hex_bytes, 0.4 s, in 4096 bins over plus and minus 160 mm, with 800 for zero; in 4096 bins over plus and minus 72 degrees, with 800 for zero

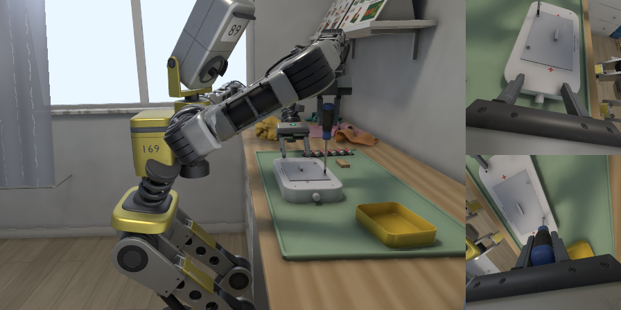R 256 174 947, 0 100 1, 99 0 -16, 29. L 207 320 1145, 1 66 -75, -100 0 -2, 70. Base. Camera 383, -1 27 96, 100 2 0

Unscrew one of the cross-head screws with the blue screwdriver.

7F97EE7FE80280B27EFF58008008008008008005D7800800800
